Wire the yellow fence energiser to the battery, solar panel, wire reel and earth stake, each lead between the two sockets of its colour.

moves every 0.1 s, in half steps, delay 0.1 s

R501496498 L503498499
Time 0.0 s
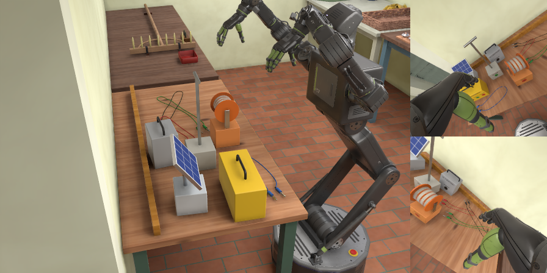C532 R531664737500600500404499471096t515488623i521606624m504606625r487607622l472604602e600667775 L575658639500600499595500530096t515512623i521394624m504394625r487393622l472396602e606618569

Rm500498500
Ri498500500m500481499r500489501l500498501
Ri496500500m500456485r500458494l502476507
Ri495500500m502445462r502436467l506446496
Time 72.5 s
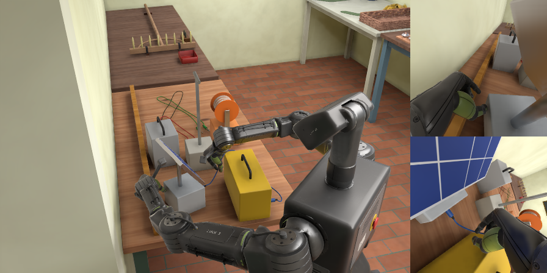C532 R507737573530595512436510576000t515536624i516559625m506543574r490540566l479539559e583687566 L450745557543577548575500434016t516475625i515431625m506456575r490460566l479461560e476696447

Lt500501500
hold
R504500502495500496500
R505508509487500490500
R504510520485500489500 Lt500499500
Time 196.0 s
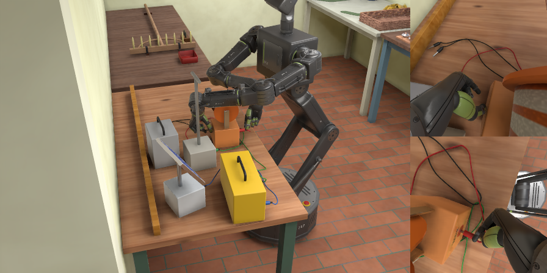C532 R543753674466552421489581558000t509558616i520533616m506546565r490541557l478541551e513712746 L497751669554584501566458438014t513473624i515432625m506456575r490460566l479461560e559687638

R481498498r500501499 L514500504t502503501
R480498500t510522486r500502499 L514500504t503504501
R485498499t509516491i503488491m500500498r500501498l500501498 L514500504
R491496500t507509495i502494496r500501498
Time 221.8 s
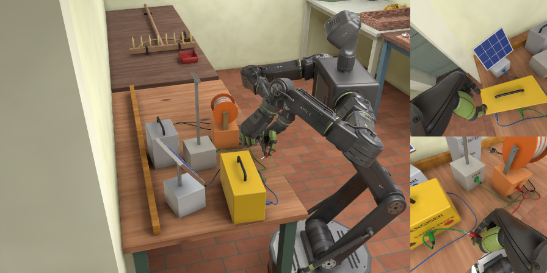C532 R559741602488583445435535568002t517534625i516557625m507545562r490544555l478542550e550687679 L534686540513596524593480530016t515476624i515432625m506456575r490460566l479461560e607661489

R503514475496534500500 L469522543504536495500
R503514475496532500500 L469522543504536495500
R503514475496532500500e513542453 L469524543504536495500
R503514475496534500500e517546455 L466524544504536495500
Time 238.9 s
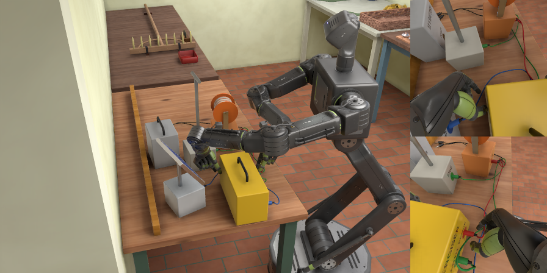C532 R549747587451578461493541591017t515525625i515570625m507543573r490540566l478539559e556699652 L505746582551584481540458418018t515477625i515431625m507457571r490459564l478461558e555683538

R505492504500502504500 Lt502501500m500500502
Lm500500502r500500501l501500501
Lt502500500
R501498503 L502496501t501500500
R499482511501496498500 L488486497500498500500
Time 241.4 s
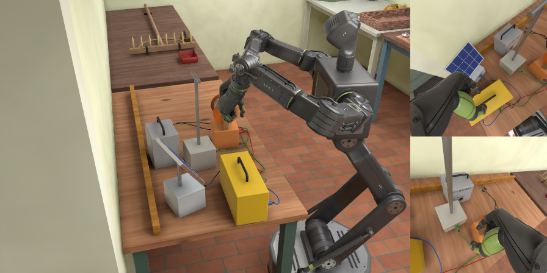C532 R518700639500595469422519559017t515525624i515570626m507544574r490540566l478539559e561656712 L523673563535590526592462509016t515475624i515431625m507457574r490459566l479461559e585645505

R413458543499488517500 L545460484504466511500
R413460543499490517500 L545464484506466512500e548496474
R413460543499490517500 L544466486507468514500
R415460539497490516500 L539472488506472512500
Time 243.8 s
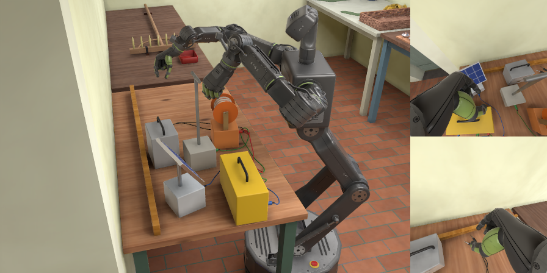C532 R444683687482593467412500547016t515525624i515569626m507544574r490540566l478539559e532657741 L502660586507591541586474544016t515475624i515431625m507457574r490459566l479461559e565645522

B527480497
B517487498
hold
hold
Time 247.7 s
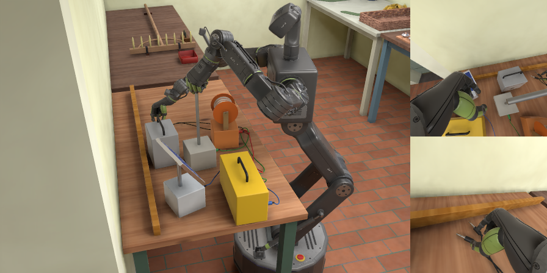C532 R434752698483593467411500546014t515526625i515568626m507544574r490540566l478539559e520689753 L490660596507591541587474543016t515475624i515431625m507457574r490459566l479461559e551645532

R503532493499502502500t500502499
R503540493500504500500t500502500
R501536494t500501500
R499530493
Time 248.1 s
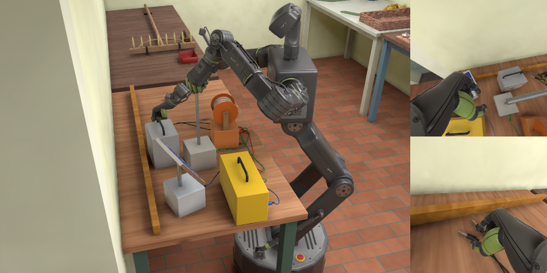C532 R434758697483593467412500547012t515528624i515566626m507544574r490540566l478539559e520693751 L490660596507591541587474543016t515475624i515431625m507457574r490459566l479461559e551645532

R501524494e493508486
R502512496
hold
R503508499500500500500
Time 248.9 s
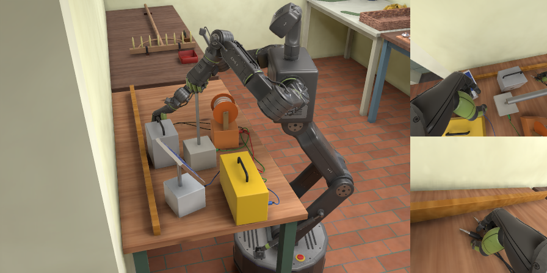C532 R433762696482593467412500548011t515528624i515566626m507544574r490540566l478539559e519694748 L490660596507591541587474543016t515475624i515431625m507457574r490459566l479461559e551645532

Ri501494500
Rt500506500i501494500
Rt500505500i501494500
Rt500506500i501494500
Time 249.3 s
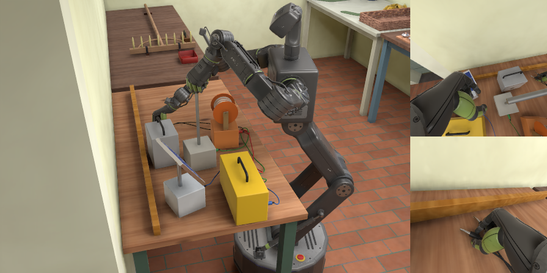C532 R433762695482593467412500548005t515531625i516558626m507544574r490540566l478539559e519694748 L490660596507591541587474543016t515475624i515431625m507457574r490459566l479461559e551645532

R502508501t500506498i500495498
Rt501515495i502488495m500500498r500500498l501500499
R502508501t502523491i503480491m500500497r500500497l501500497
Rt502526490i504478490m500500497
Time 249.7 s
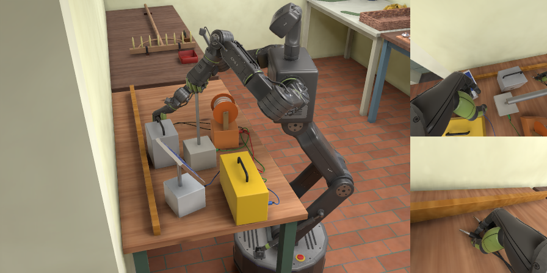C532 R433762695482593467412500548002t515532625i516556625m507544573r490540565l479539559e519694748 L490660596507591541587474543016t515475624i515431625m507457574r490459566l479461559e551645532

R501504503t502525491m500500497r500500497
R503494504t502524491m500500497r500500497l501500498
R503478504m500500497l501501498
R502460501t502520493i503481492m500500497r500500497l500501498
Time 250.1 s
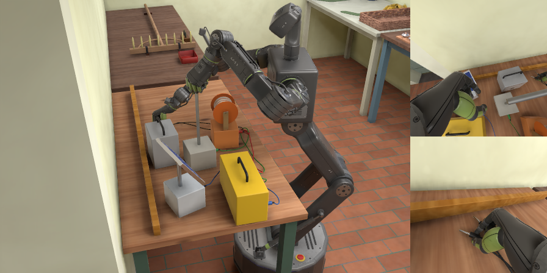C532 R433761696483593467412500548001t515534624i516556625m507544569r490540562l479539555e519694748 L490660596507591541587474543016t515475624i515431625m507457574r490459566l479461559e551645532

R502450501t502513496i502488496m500500497l500500498
R504456502t502511497i502490497m500500497r500501497l500500498
R504466502m500500497l500501498
R502482501m500500497r500501498l500501498
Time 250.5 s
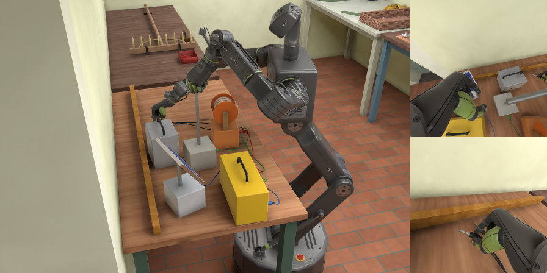C532 R433752696482593467412500548002t515533625i517557626m507544565r490540559l479540553e519690751 L490660596507591541587474543016t515475624i515431625m507457574r490459566l479461559e551645532

Ri501489496m500501498r500501498
hold
hold
Rr499501499l500501499
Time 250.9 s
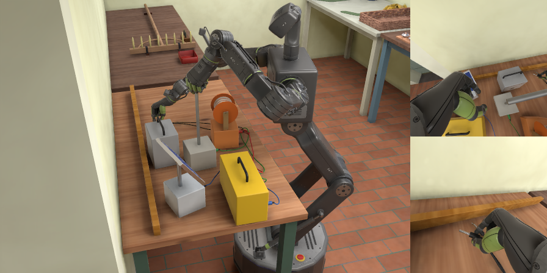C532 R433751696482593467412500548002t515533625i516556626m507545563r490541556l479541551e519689751 L490660596507591541587474543016t515475624i515431625m507457574r490459566l479461559e551645532

hold
R504498500
R504500500
hold
hold
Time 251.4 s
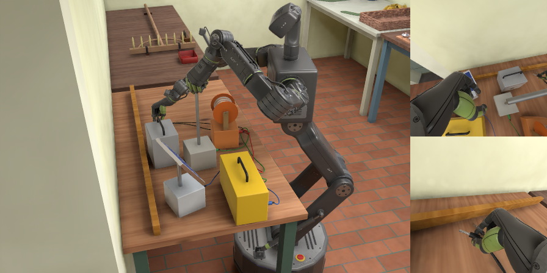C532 R434751695482593467412500548002t515533625i516556626m507545563r490542556l478542550e519689751 L490660596507591541587474543016t515475624i515431625m507457574r490459566l479461559e551645532

hold
R520490496495506491500 L490510511497510501500
R537482491491512482500 L477522520495522502500
R547476489487516476500t503513496i502488495r500501500 L470532526494530504500
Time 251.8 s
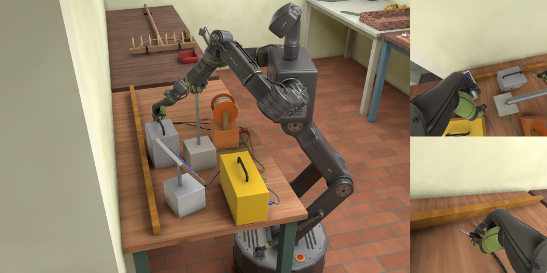C532 R435751695484593466413503549002t515533625i516556626m507545563r490542556l478542550e519688751 L489661597508591541588475540016t515475624i515431625m507457574r490459566l479461559e551645532

R554476488484518473500t503515495i502486494 L467534528494534504500
R559474488484520473500t503517494i503484493 L464536529494536504500
R560476486482520472500t503520493i503482492 L464536529496536505500
R557480483482520474500t503521492i504480491 L466536530495536506500
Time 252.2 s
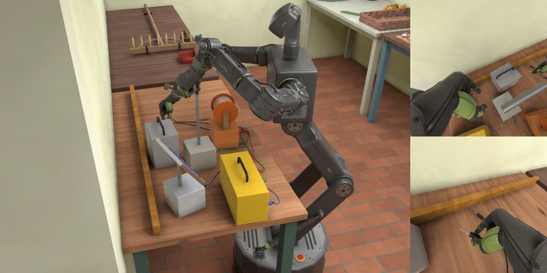C532 R447746692496590457423524559002t515534624i516556625m507545563r490543556l478542550e520685754 L482669602515593533596478518016t515475624i515431625m507457574r490459566l479461559e544647534

R554482479481520475500t503523491i503478490 L466536530495536506500
R552486474479520474500 L466538530495534506500
R549492470478520476500 L465538528497534507500
R546498464478520476500 L465536528497536507500e471510519
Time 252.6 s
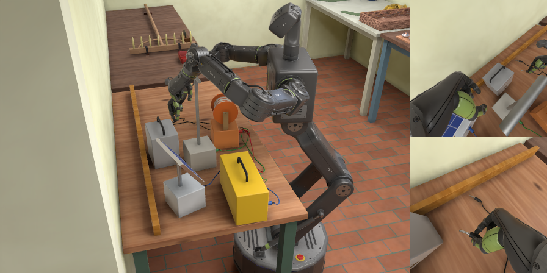C532 R459742687505583444439547564001t515534624i517556625m507545563r490543556l478542550e522685756 L473678608520595524598482492016t515475624i515431625m507457574r490459566l479461559e537649538

R542502458479520479500t503516495i501484494 L466536530497536507500
R538506452478522481500t504510497i500489496 L466536530497534507500
R536512446475524482500 L467536528498534508500
R535518441475524484500e498522490 L467538528498536510500
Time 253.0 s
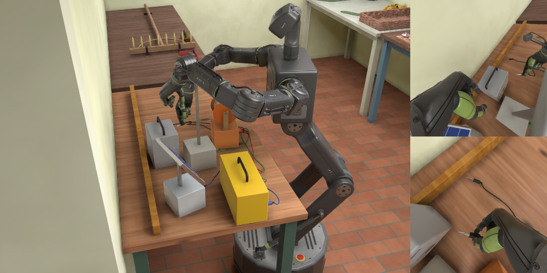C532 R468742677507571430459566563001t514534624i517557626m507545563r490543556l478542550e522688755 L465686614521596516593486466016t515475624i515431625m507457574r490459566l479461559e530652543

R532520438476524486500 L467538528498536510500
R530520437476524486500 L467538528498534508500
R533522436473524487500 L467538528500534509500
R531522435474524490500 L466536530500536509500
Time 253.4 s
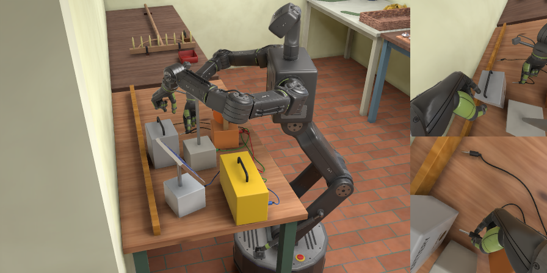C532 R474747663501556417479581555002t516534624i517557626m507545563r490543556l478542550e521694752 L457695620518598509581490443016t515475624i515431625m507457574r490459566l479461559e523657548

R526524440475522492500 L467536528500536509500
R506524454482514496500 L467538528500536509500
R489522473490508498500 L465540528501534507500
R488512488 L465538528503534508500
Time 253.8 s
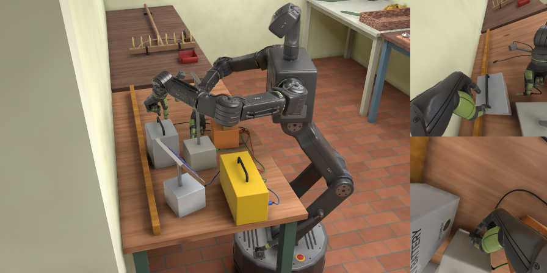C532 R478752650491541409492590542002t516534624i517557626m507545563r490543556l478542550e522703748 L449704626514599505563494423016t515475624i515431625m507457574r490459566l479461559e515664556

L467540528502536510500
R502498501 L474544527503534508500
L484546525503528508500e478528547
L499542517502518505500
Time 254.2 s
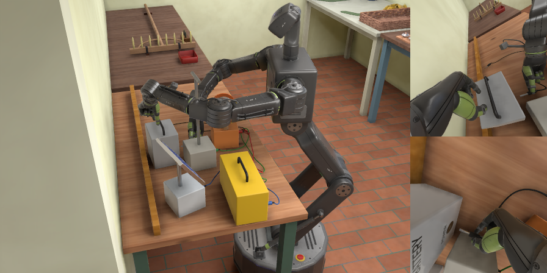C532 R476754648490540409493591541002t516534624i517557626m507545563r490543556l478542550e521704747 L441714632510599503541499409016t515475624i515431625m507457574r490459566l479461559e508672568

Rt501510497 L509532509
L510516502499502502500
hold
hold
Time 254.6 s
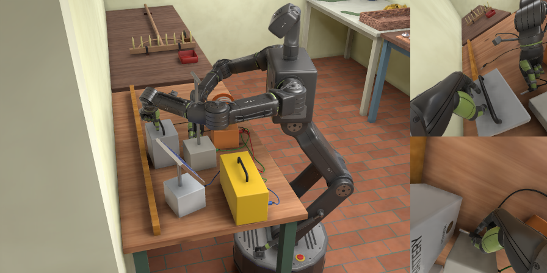C532 R476753648490540409493591541002t516534624i517557626m507545563r490543556l478542550e521704747 L441721634508600503534500406016t515475624i515431625m507457574r490459566l479461559e507675570

hold
R486496496498500504500
R473494492497498507500 L502498501
R473494492 L504502502
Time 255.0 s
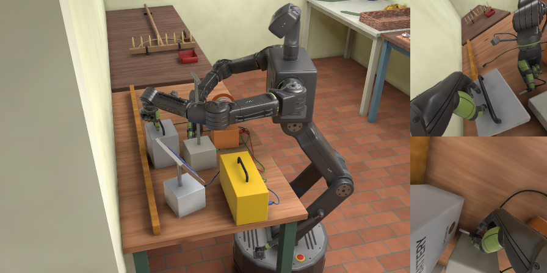C532 R474753648489539409491591540002t516534624i517557626m507545563r490543556l478542550e521704746 L441721634508600503533500406016t515475624i515431625m507457574r490459566l479461559e507675570

R477496493498500504500 L506508501
R478496494 L508510502
R480496495 L508510502
R482498496
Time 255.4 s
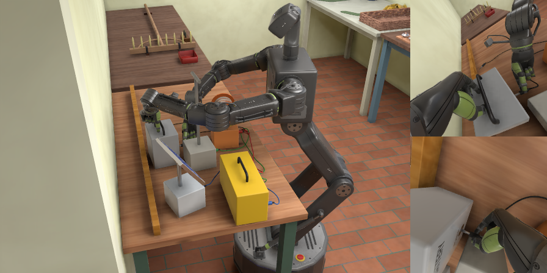C532 R468753646489538408489592539002t516534624i517557626m507545563r490543556l478542550e519705743 L442723635508600503533500406016t515475624i515431625m507457574r490459566l479461559e507676569

R481498493 L508504502
R479496492t502512497i502487495 L510504502
R478498494t502514496i502485494 L508504502i500501500
R477498492t503516495i502483493 L506504501t502501500
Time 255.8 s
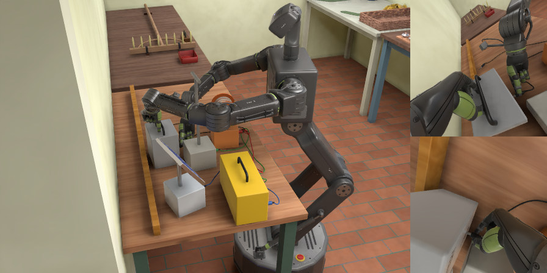C532 R465753645489538408489591539001t514534624i517556625m507545563r490543556l478542550e518704740 L443723635508600503533500406016t514475624i515431625m507457574r490459566l479461559e508676569

R481498489t504516495 L508504502
Rt504509497i501494498m500500501r500500501l500500501 Lt503500500
Rt502502499i500498499m500499503r500499503l501499503
Rt500503499m500499504r500499504l501498504 Lt505499500
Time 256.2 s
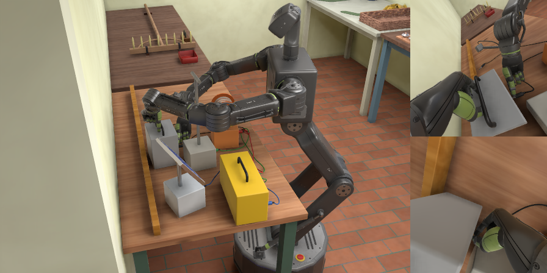C532 R461752645489538408489591539000t515539623i517550624m507545563r490543556l478542551e517704738 L443723635508600503534500406017t512476624i515432625m507457574r490459566l479461559e508676568

R503500493m500499504 Lt506499501
Rm500500503r500499502l500499502 Lt507499501
Lt508499501
Rm500500502r500499501l500500501 L507504503
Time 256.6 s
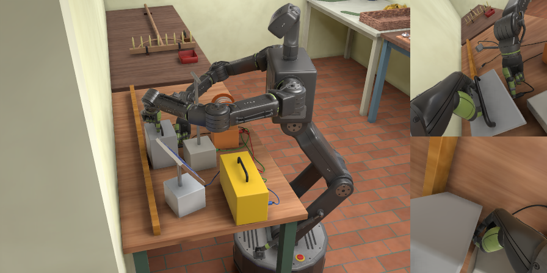C532 R460753644488538408489592539000t515539623i517551624m507544568r490541560l478540555e516704738 L442723635508600503534500406016t511475624i515431625m507457574r490459566l479461559e508676568

R507498499t500503499r500500501 L501502503t509500500
R506498501t500502500i500499500m499500500 L497500501t510500500
Rt499500500i500499500m500500499r500500499 L497496501
Rt500498500i500502500r500500499l500500499 L497494501t507499500
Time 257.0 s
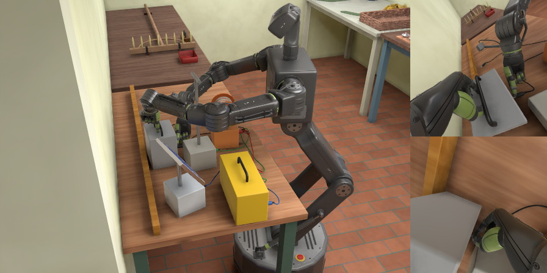C532 R461752644489538408489592539000t516539623i517551624m506544569r490541561l478540555e517704738 L441723634508600503533500406016t516476624i515431625m507457574r490459566l479461559e507676569

Rt500496500i500504500 L499490502
R504496506t500490500i499512500m500500501r500500501l500500501 L501490503
R505488518500502500500t499486500i498514501m500500502r500500502l501499502 Lt502499500
R509484527500508504500t499490501i498512502r500500503l501499503 Lt501499500
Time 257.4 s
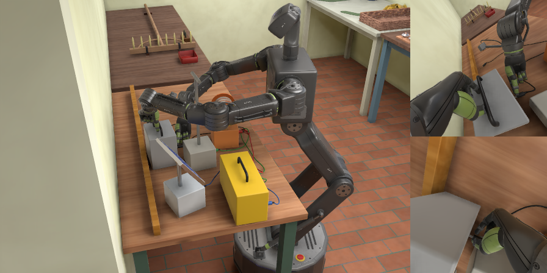C532 R461752645489538408489591539004t516532623i516558624m507544569r490541561l478540555e517704738 L440722634508600503533500406016t519475624i515431625m507457574r490459566l479461559e507676570

R522484528498516508500i499507501m500500502 Lt500499500
R533488524498520508500t500499501m499500502r500500502l500500502 Lt499499500
R531492519498518508500m499500502r500500502
R521494512497512505500i500501500m500500502l500500502 Lt499500500
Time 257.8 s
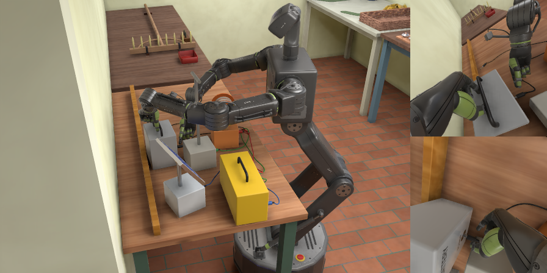C532 R465749651476536410489591540016t515524624i515568625m506544572r490541564l478539558e520703746 L440722634508600503533500406016t518475624i515431625m507457574r490459566l479461559e507676571

R511496505m500500502r500500502 Lt499500500
Rr500499501
R503498499500500500500 Lt499500500
hold
Lt499500500
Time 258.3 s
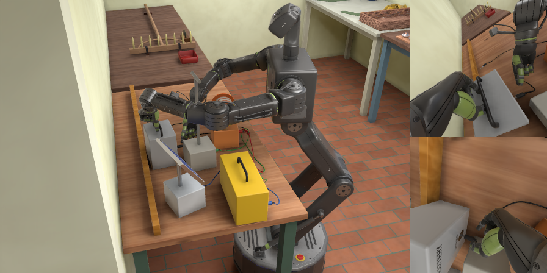C532 R467749652472535411489591539017t515524624i515569625m506544574r490540566l478539560e522704749 L440722634508600503533500406016t516475624i515431625m507457574r490459566l479461559e507676571

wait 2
L504496497
hold
L503498499
L502498501
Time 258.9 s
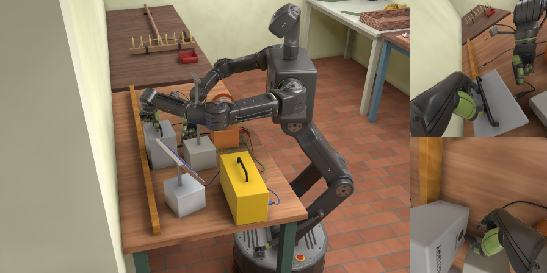C532 R467749652472535411489591539017t515524624i515569625m506544574r490540566l478539560e522704749 L440722634508600503533500406016t515475624i515431625m507457574r490459566l479461559e507676570

hold
Rt500501500i500501500
R503500493501494498500t500506499i500496499l501500499
R505502485503486495500t500503500i500498500l501500500
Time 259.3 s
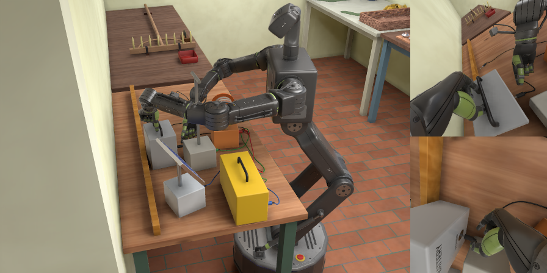C532 R467749652473535410489591539016t515525624i515569625m506544574r490540566l478539560e522704749 L440722634508600503533500406016t515475624i515431625m507457574r490459566l479461559e507676571

R507506477502480492500t501509498i501493499r500500499l500500499
R507508472502480492500t500500501i500499501r500501500l500500501
R508510473503486495500t500507498i500494498r500500499l500500499
R508510479501494498500t499496501i499502501r500500501l500500501
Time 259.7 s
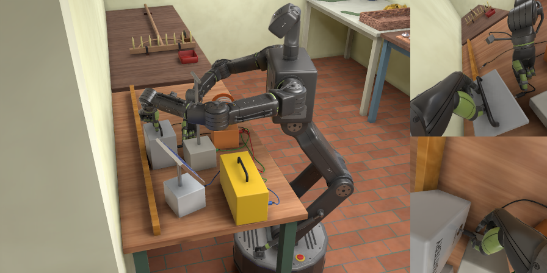C532 R468751646487538408489591539008t516531624i516565625m506544574r490540565l479539560e519704744 L440722634508600503533500406016t515475624i515431625m507457574r490459566l479461559e507676571

R508508488
hold
hold
Rt500505500i500494500
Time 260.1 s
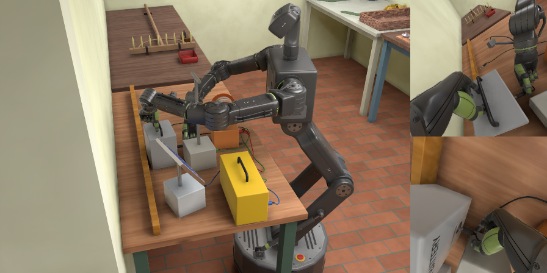C532 R469753644488538408489591539012t515528624i515566626m506544574r490540566l478539560e519705742 L440722634508600503533500406016t515475624i515431625m507457574r490459566l479461559e507676571

Rt500506500
Rt500506500i500493500
Rt500505500i501493500
Rt500505500i501494500
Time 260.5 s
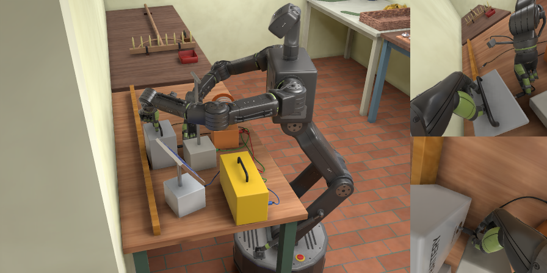C532 R469753644488538408489591539003t515533625i516560626m506544574r490540566l478539560e519705742 L440722634508600503533500406016t515475624i515431625m507457574r490459566l479461559e507676571

Rt500505500i501493500
Rt501506499i500498499
Rt501507499
Rt501504499i500496499
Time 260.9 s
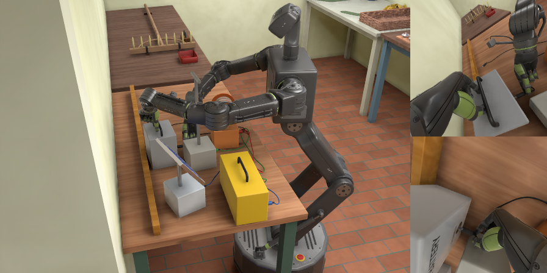C532 R469753644488538408489591539000t514535625i516557627m506544574r490540566l478539560e519705742 L440722634508600503533500406016t515475624i515431625m507457574r490459566l479461559e507676571

Rt503518494i504479493m500500499r500500498l501500498
Rt505532485i507464483m500500497r500500497l501500497
Rt506535482i507462479
Rt505537480i505461476m500500497r500500497l501500497
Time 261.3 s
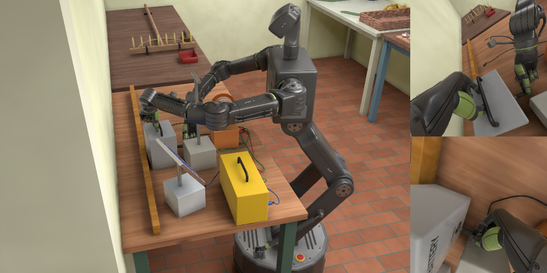C532 R470753644488538408489591539000t514539624i518554626m506544572r490540564l479539558e519705742 L440722634508600503533500406016t515475624i515431625m507457574r490459566l479461559e507676571

Rt507539477i508459473m500500497r500500497
Rt508541475i509457471m500500497r500500497l501500497
Ri510457471m500500497r500500497
Rm500500497r500500497l500500498
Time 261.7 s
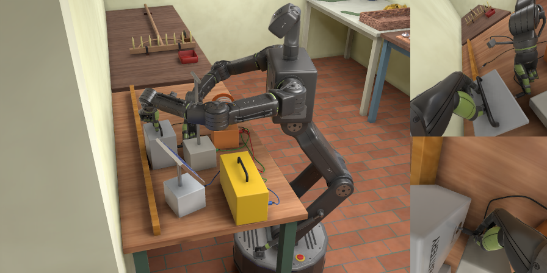C532 R469753644488538408489591539000t513540624i516554626m506544568r490540561l480539555e519705742 L440722634508600503533500406016t515475624i515431625m507457574r490459566l479461559e507676571

Rm500500497l500501498
Rm500500497r500501498
Rm500500497l500501499 L503500499
Rm500501498l500501499 L503506499
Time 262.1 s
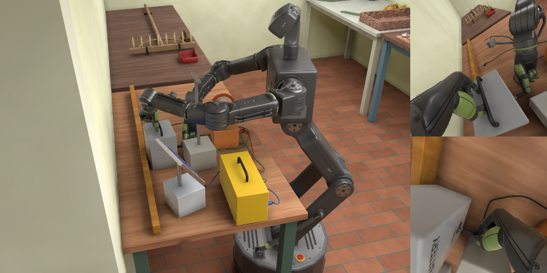C532 R469753644488538408489591539000t513540624i516554626m506544565r491540558l479540553e519705742 L440722634508600503533500406016t515475624i515431625m507457574r490459566l479461559e507676571

R500496500m500501498r499501499 L504512500
R498496499l500501499 L506514501
R493496497r499501499e494492493 L508514502
R486498496r500501499l500501499 L508514502
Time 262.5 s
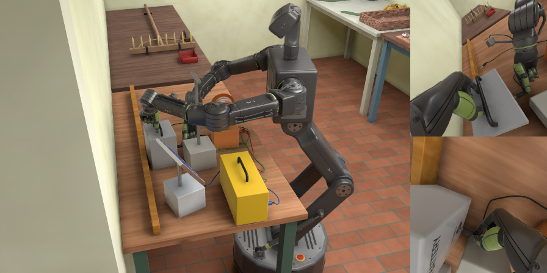C532 R469753644488538408489591539000t513540624i516554626m506545563r490541557l479541552e518704741 L440723634507600503534500406016t514475624i515431625m507457574r490459566l479461559e507677570

R482498496 L510514502
R478498494r500502499 L510514502
R477498493t509539476 L512514503t504501501i500499500
R477498493 L514514504t505501501
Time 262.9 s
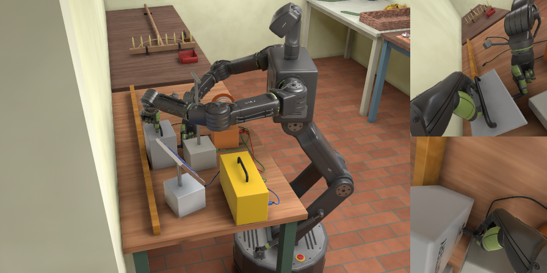C532 R467753643489538408489591539000t512541623i516555626m506545562r490543556l478542551e517703740 L441723634507600503534500406016t511475624i515432625m507457574r490459566l479461559e507677570

R477496493 L516514503t506501501
R474496494 L517514506t508501501
R476496495 L517514506t509502501
R479496499 Lt511503501i501501500
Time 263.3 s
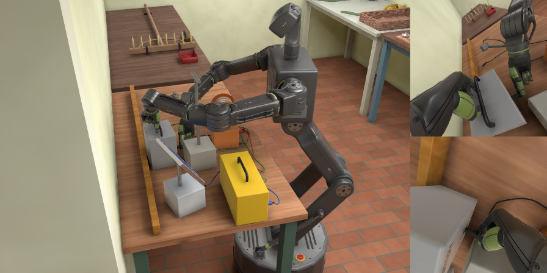C532 R465753642490538408490591539000t509542622i516556626m506545562r490543556l478542551e516703737 L441723634507600503535500406015t509473624i514430625m507457574r490459566l479461559e508677569

Lt512503501i501502500
Lt513504501
Lt514504501i501503500
R482496500 L523514508t515505501
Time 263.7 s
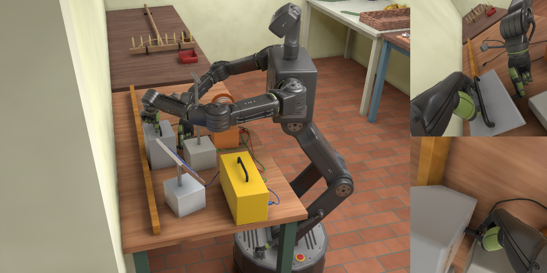C532 R464753642490538408490592539000t509543622i516556626m506545562r490543556l478542551e516703737 L441723634507600503535500406015t509473624i514429625m507457574r490459566l479461559e508677569

R479496499 L526514510t517505501
R476496500 L529516509t518505501i502503500
Lt519504501i502503500
Lt520504501
